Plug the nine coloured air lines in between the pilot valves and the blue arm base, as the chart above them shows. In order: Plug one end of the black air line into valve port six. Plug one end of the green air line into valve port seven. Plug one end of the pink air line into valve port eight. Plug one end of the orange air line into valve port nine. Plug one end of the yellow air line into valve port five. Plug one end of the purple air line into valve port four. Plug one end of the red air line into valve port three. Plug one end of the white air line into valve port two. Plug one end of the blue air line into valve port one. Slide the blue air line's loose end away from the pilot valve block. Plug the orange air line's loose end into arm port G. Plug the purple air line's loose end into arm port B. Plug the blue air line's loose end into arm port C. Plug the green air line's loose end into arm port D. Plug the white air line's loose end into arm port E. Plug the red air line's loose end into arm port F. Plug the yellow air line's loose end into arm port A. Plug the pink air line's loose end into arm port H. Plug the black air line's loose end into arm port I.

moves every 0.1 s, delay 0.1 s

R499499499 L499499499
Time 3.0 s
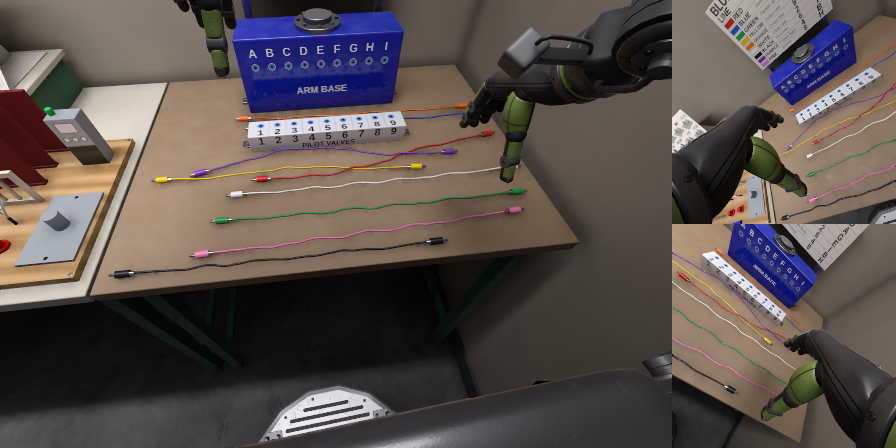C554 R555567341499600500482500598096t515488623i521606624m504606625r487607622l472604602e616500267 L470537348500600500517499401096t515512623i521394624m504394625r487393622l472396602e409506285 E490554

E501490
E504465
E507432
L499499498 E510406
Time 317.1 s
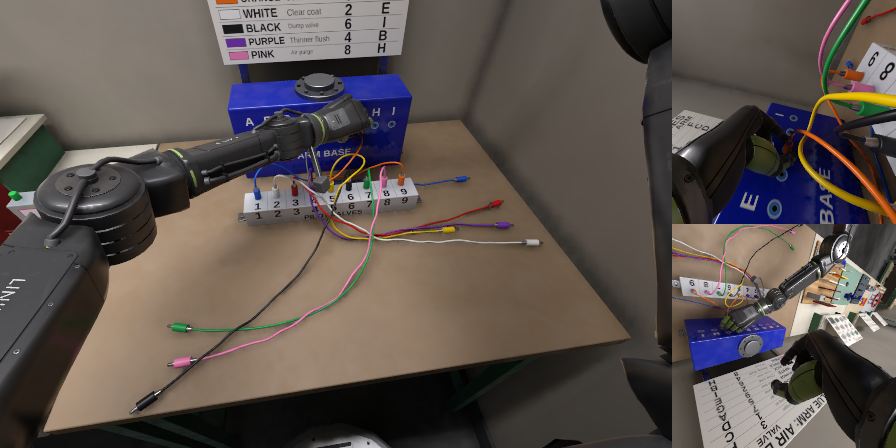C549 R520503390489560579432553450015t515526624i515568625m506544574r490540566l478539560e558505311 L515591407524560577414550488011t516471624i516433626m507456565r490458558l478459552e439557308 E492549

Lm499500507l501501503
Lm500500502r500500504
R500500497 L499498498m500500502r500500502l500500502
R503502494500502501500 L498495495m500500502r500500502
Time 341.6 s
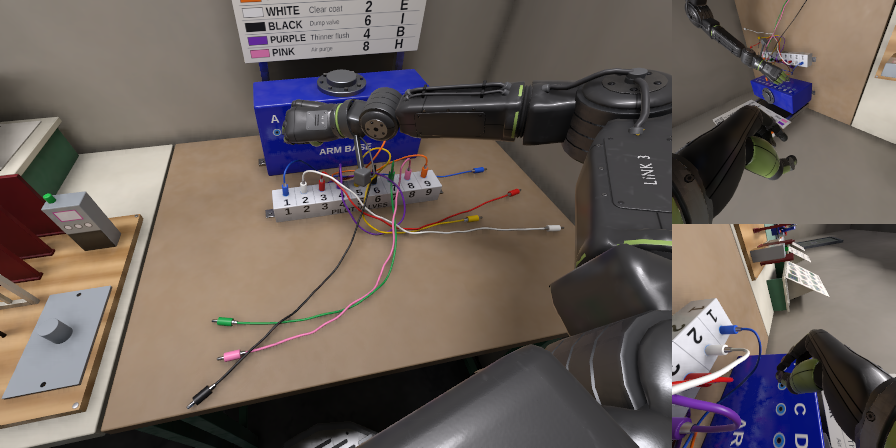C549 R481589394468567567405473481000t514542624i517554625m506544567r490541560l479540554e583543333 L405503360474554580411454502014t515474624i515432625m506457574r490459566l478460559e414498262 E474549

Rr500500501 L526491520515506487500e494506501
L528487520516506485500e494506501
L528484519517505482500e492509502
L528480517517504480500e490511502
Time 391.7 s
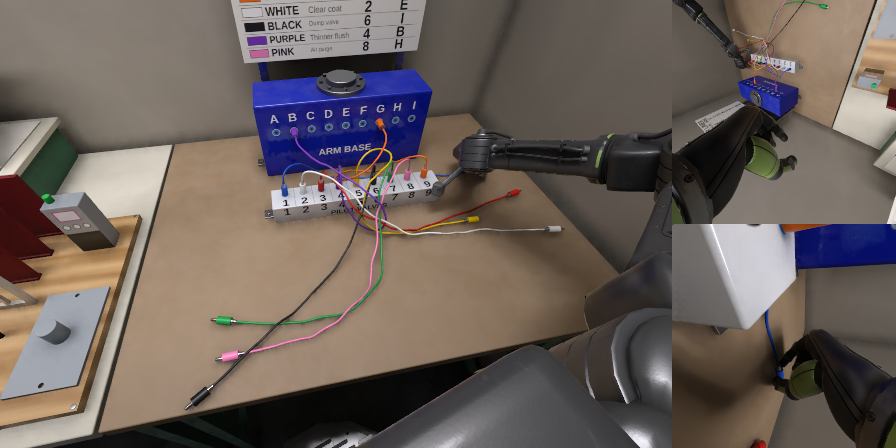C549 R593619407569570521471500596007t515532625i516564625m507544574r490540566l479539559e605550318 L399503353464559572416446502014t515474624i515432626m506457574r490460566l479461560e415497262 E474549

Rt500505500i500495500
Rt500503500i500494500
Rt501510496i502488496m500500499r500500499l500500499
R500499499t502520491i504478491m500500497r500500497l500500497
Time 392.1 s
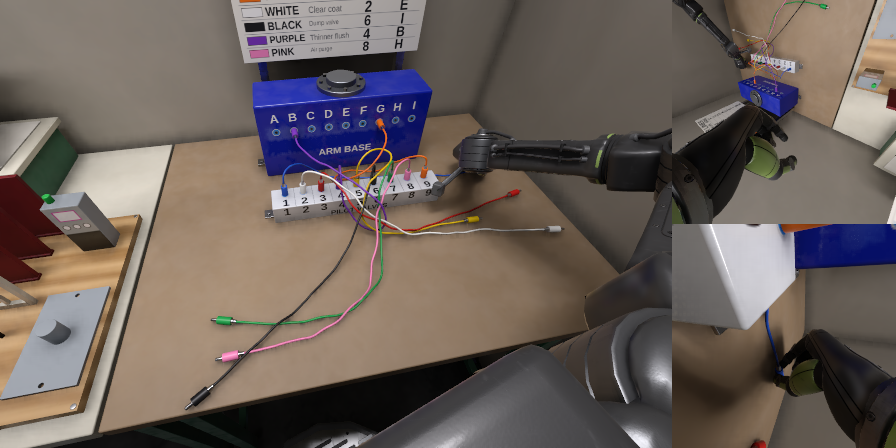C549 R592619407569570521471500596002t515536625i515561626m507544574r490540566l479539559e606550318 L399503353464559572416446502014t515474624i515432626m506457574r490460566l479461560e415497262 E474549

Rt504529487i506472486l501500497
Rm500500497r500500497
Rt504529487i505474488m500500497r500500497l501501498
Rt503526489i504477490m500500497l501500498
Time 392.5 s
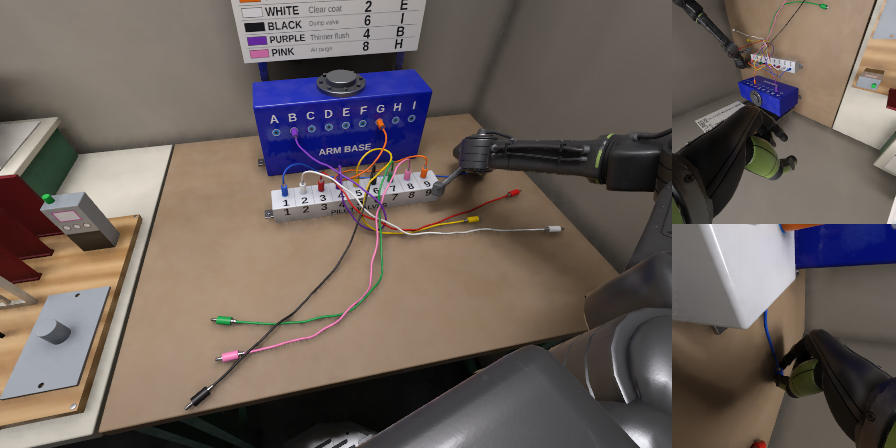C549 R593619407569570521471500596000t515536624i516558625m507544571r490540563l479539557e605550318 L399503353464559572416446502014t515474624i515432626m506457574r490460566l479461560e415497262 E474549

Rt502517494i502485495m500500497r500500497l500500498
Rt502515495i501487495m500500497r500500497l500500498
Rt503518494i502484494m500500497l500500498
Rt503514496i502488496m500500497r500501497l500501498
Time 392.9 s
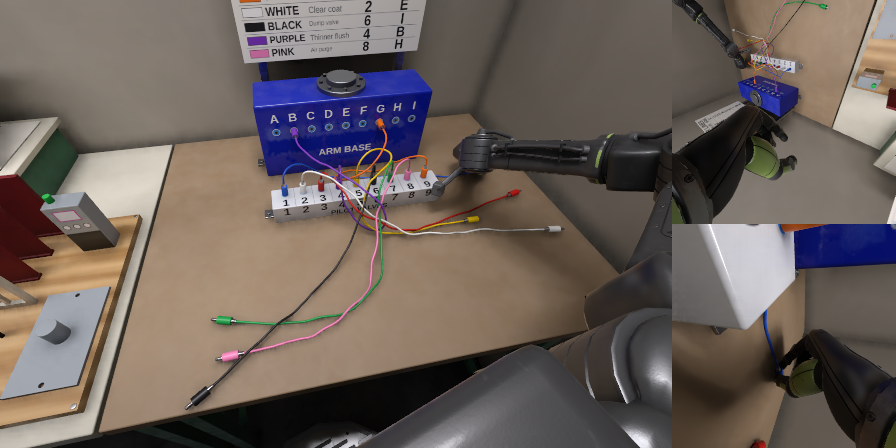C549 R593619407569570521471500596000t514536624i516559626m507544568r490540560l479539554e605550318 L399503353464559572416446502014t515474624i515432626m506457574r490460566l479461560e415497262 E474549

R500496499t503515494i502487495m500500497
R500492498t503518493i502484494m500500497l500501499
R499483499t503516494i503486495m500501498r500501499l500501499
R498475498501499501500t502514496i502488496
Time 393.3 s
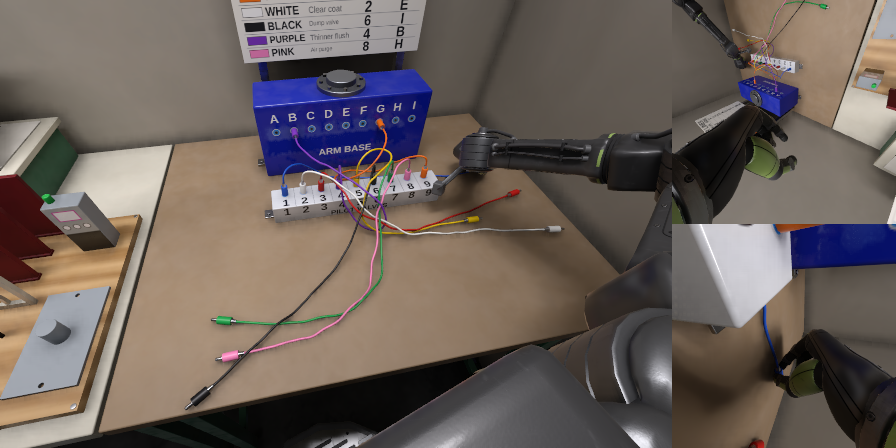C549 R593618407569570521471500596000t515536624i516559625m507544564r490541557l479540552e606549317 L399503353464559572416446502014t515474624i515432626m506457574r490460566l479461560e415497262 E474549

R496471497501495502500r500502499l500501499
R493472496502490502500
R490475496503486504500t502514495
R488477496503484505500
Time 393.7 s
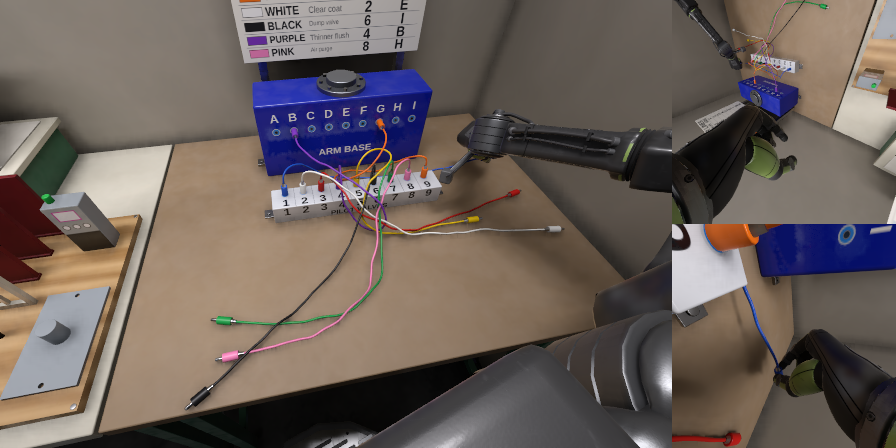C549 R591608407565571527463498593001t515536625i516559626m507545563r490542556l478542551e611548312 L399503353464559572416446502014t515474624i515432626m506457574r490460566l479461560e415497262 E474549

R487478496504483506500
R486478495504482506500r499501500
R487479495503482506500t502516494i502485495
R487479495503482506500t502519492i503482493
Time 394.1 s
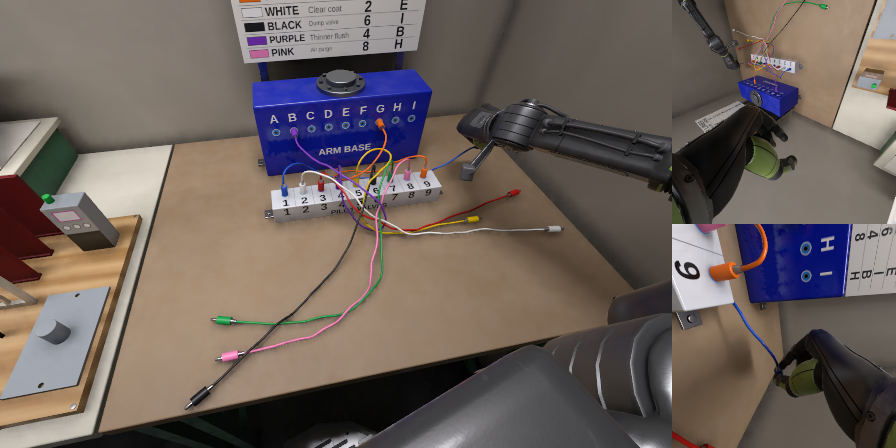C549 R585599406550573546442489581001t515536624i516559626m507545563r490543556l478542551e617550303 L399503353464559572416446502014t515474624i515432626m506457574r490460566l479461560e415497262 E474549

R487480495504482506500t503522491i504479491
R487480496504481506500t503524490i504477490
R485481496504481506500t504526488i505474488
R481482495504482506500t504527488i503473487
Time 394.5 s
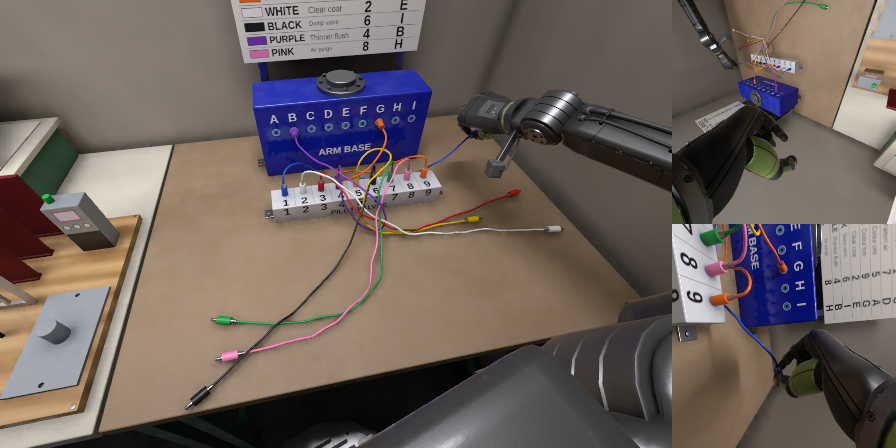C549 R579590405529574561424480561000t515537624i518559626m507545563r490543556l478542551e620551297 L399503353464559572416446502014t515474624i515432626m506457574r490460566l479461560e415497262 E474549

R477485494504482506500t504519491
R474488494504482506500
R473488494504482505500t503498503i499502502m499498511r500497510l501497509
R472488494504481505500
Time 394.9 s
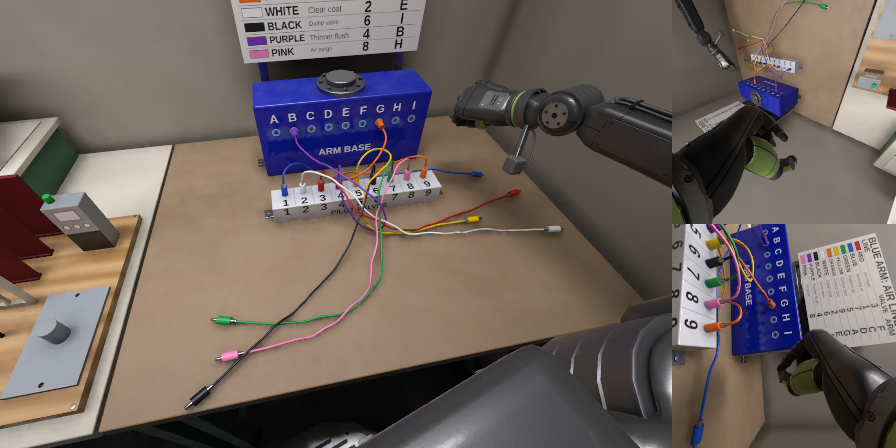C549 R569584404505571570413469538000t512545622i517552623m507545563r490543556l478542551e621551295 L398503353464559572416446502014t515474624i515432626m506457574r490460566l479461560e415497262 E474549

R472488493503481506500t503499502i500500502
R472488493503481506500i500496500
R477489495503485505500t503512495i502488495m500500499r500500499l500501499
R488493497502492503500t504523490i505477489m500500497r500500497l501500497
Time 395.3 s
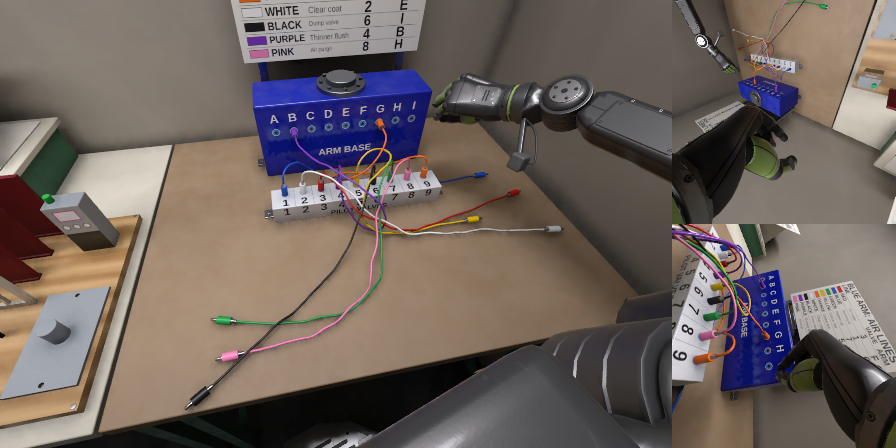C549 R556580402481567571409461512000t514542625i516554626m506543574r490540566l479539559e619550299 L399503353464559572416446502014t515474624i515432626m506457574r490460566l479461560e415497262 E474549

Rt503518493i503484492l501501497
Rt502508498i501493498m500500497r500500497l501501497
Rt502503499i501498499l500500498
R502500499499502500500t502498500i500501500l501500500
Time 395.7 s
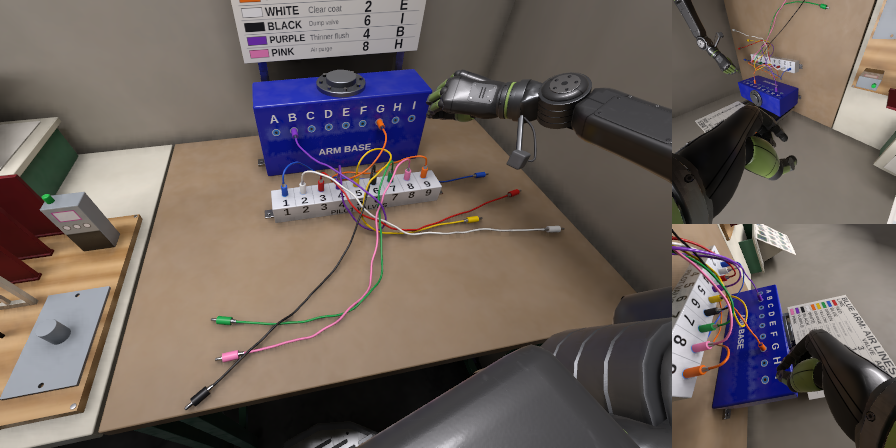C549 R553578402474565571409458505000t513543624i516553625m506543571r490540563l479540556e619550300 L399503353464559572416446502014t515474624i515432626m506457574r490460566l479461560e415497262 E474549

R504502499497505500500t502489500i500509500m500500502r500500502l500500502
R508505499494509500500t501483500i499514500m500500504r500501503l500499503
R513507499492512500500t500485500i498514500m500500502r500501503
R515508499491515500500t500491500m500500502r500500502l500500502
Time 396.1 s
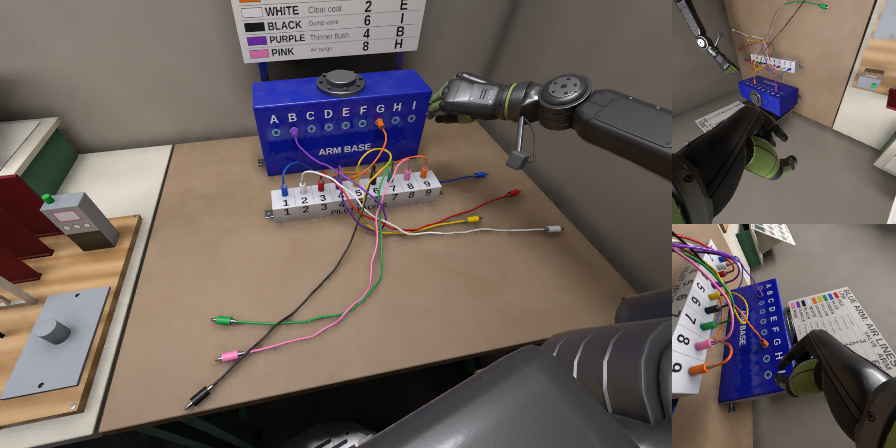C549 R555580402479569569410459513003t515534624i516560626m506543572r490541563l479539557e619550299 L398503353464559572416446502014t515474624i515432626m506457574r490460566l479461560e415497262 E474549

R516509500491516500500m500500502
R516509500490516501500r500499501
R516509500490516501500
R516510500490516500500
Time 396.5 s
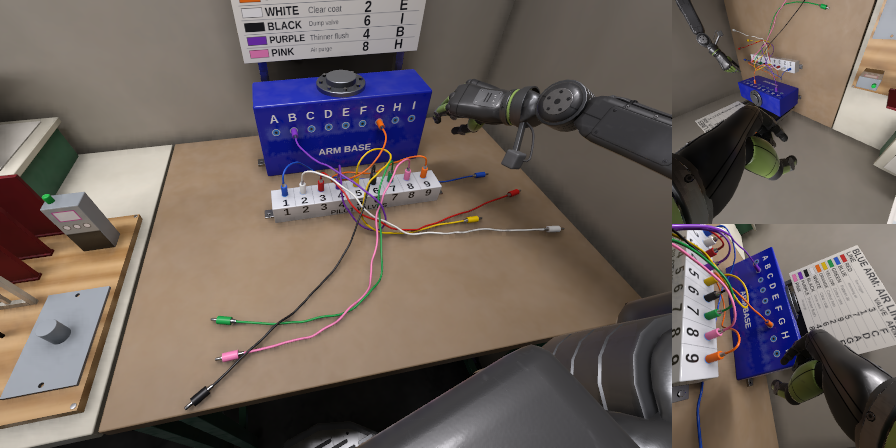C549 R563585402493578562416462538016t515526624i515569626m506543574r490540566l479539559e620551297 L399503353464559572416446502014t515474624i515432626m506457574r490460566l479461560e415497262 E474549

R517510500490516500500
R517509501491516500500t500501500
R517509501491516500500
R517510501490516500500
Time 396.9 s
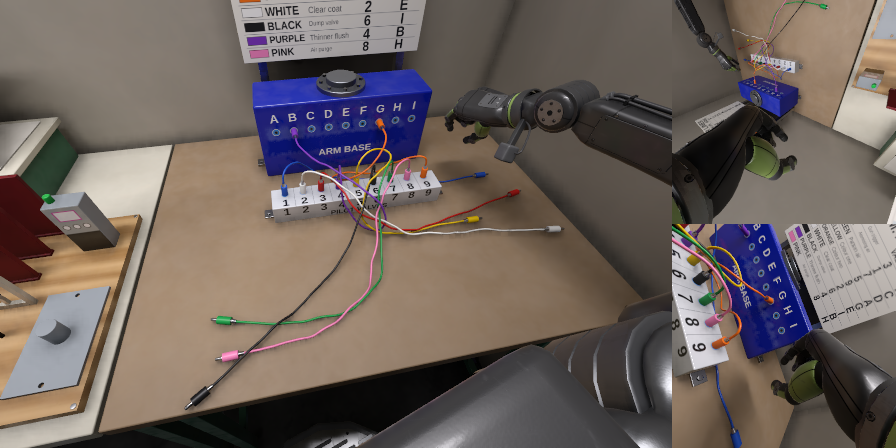C549 R571590402506586550428469562016t515525624i515569626m506543574r490540566l479539559e620550297 L399503353464559572416446502014t515474624i515432626m506457574r490460566l479461560e415497262 E474549

R517510501490516501500
R517510501490516501500
R518510501490516500500
R517510501490516500500
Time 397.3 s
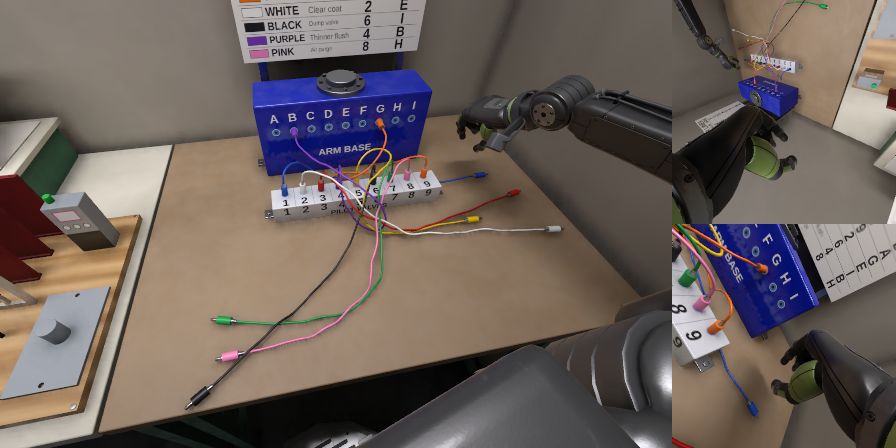C549 R579596403514593534445479581015t515526624i515569626m506543574r490540566l479539559e619550300 L399503353464559572416446502014t515474624i515432626m506457574r490460566l479461560e415497262 E474549

R517510501491516500500
R517510501491516500500
R517512501491515500500
R513515501493511500500
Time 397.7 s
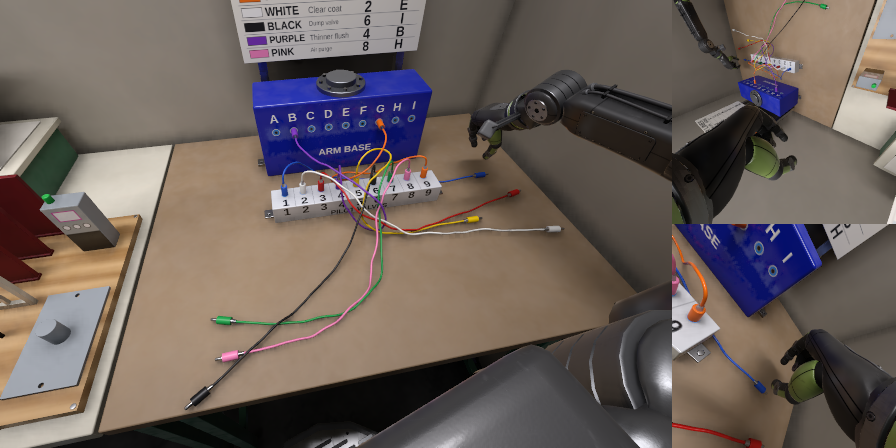C549 R587601403519597516466492594015t515526624i515569626m506543574r490540566l479539559e617549304 L399503353464559572416446502014t515474624i515432626m506457574r490460566l479461560e415497262 E474549

R509518500495507499500
R504515499497504499500
R501510499
R499505498
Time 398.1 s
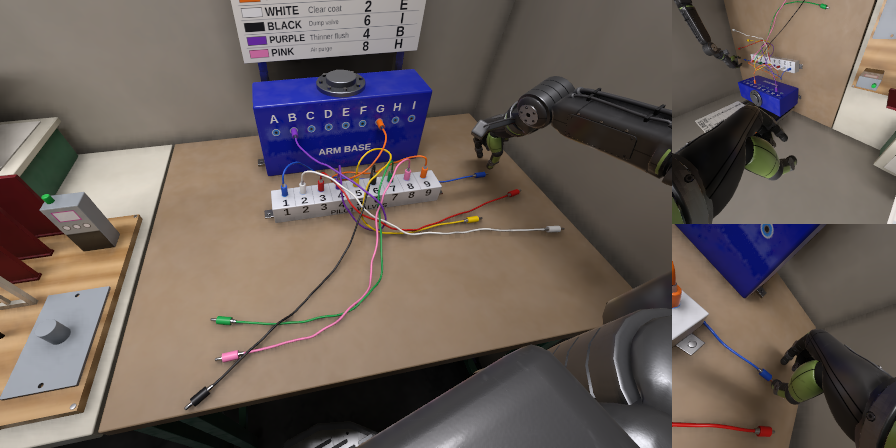C549 R591608403521598505477500597015t515526624i515569626m506543574r490540566l479539559e614549307 L399503353464559572416446502014t515474624i515432626m506457574r490460566l479461560e415497262 E474549

hold
hold
hold
R499500499501500496500
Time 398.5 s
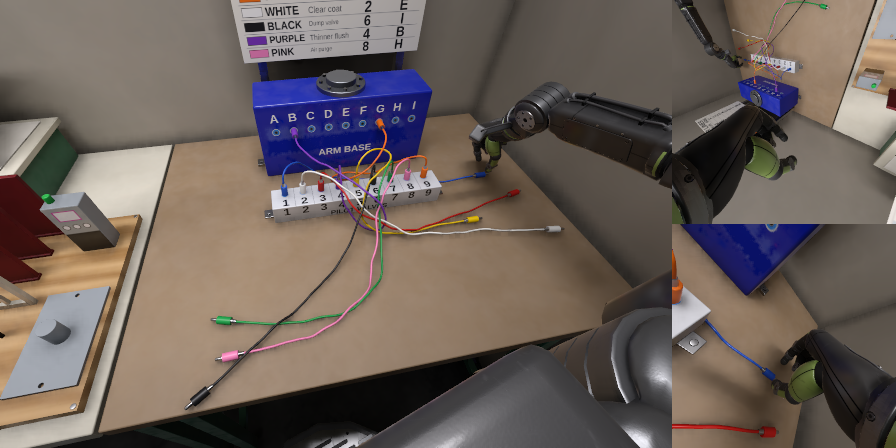C549 R591610403521598504478500597015t515526624i515569626m506543574r490540566l479539559e614549308 L398503353464559572416446502014t515474624i515432626m506457574r490460566l479461560e415497262 E474549

R498502499503500491500
R496505498504499486500
R495507497504499483500
R495508497505499482500
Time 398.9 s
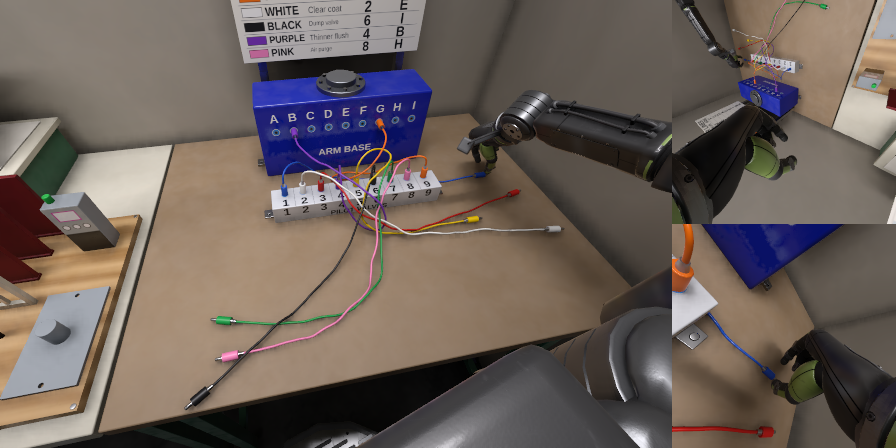C549 R590612403536593508477500597015t515526624i515569626m506543574r490540566l479539559e613550309 L398503353464559572416446502014t515474624i515432626m506457574r490460566l479461560e415497262 E474549

R495508498505499482500e492500512
R496509498505499481500e489500514
R496508499505500482500e488501515
R497507498504500485500e489502513
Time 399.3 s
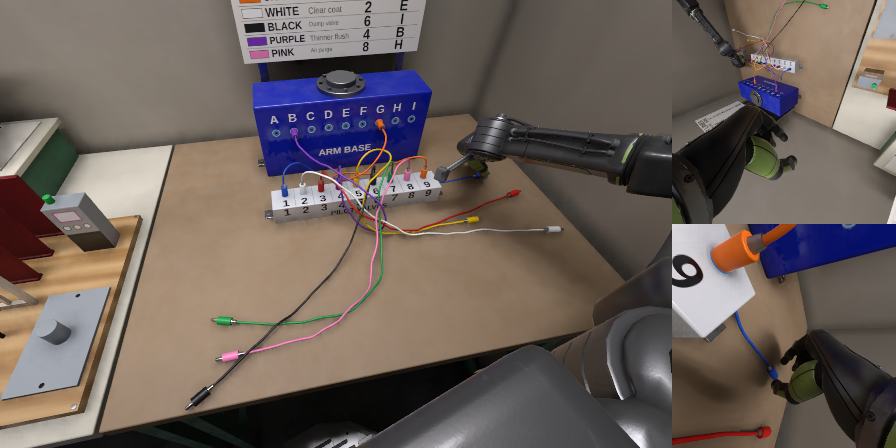C549 R590616403559579515476500597015t515526624i515569626m506543574r490540566l479539559e610550313 L399503353464559572416446502014t515474624i515432626m506457574r490460566l479461560e415497262 E474549

R498505498502500489500
R499503498501500494500
R500502498
R500501499
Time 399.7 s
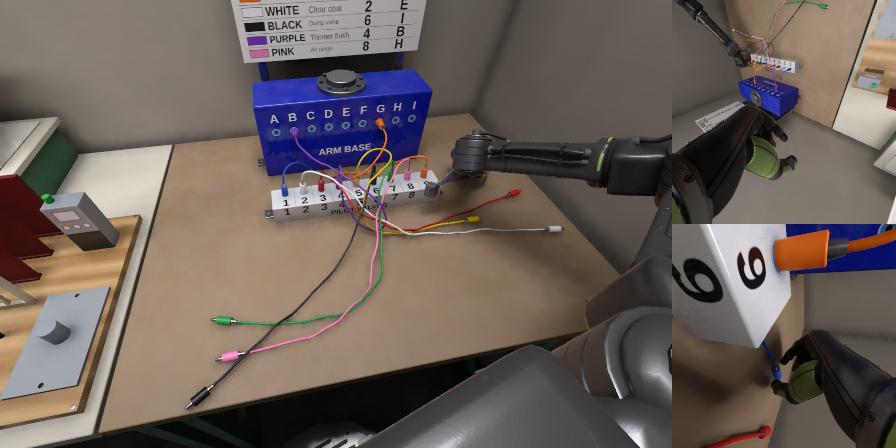C549 R590618403569570517476500597015t515526624i515569626m506543574r490540566l479539559e606551317 L399503353464559572416446502014t515474624i515432626m506457574r490460566l479461560e415497262 E474549

R499501499
R499502499
R499503499
R500502499
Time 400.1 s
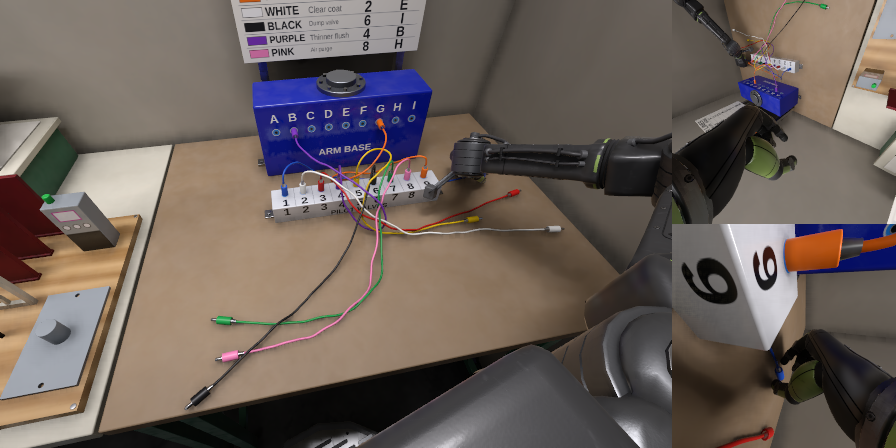C549 R590620403569570517476500597015t515526624i515569626m506543574r490540566l479539559e606551317 L399503353464559572416446502014t515474624i515432626m506457574r490460566l479461560e415497262 E474549

hold
Rt501505499i501495499m500500499r500500499
Rt502509498i502490498m500500497r500500497l500500497
Rt502513497i502487497l501500497
Rt502518494i503481493m500500497r500500497
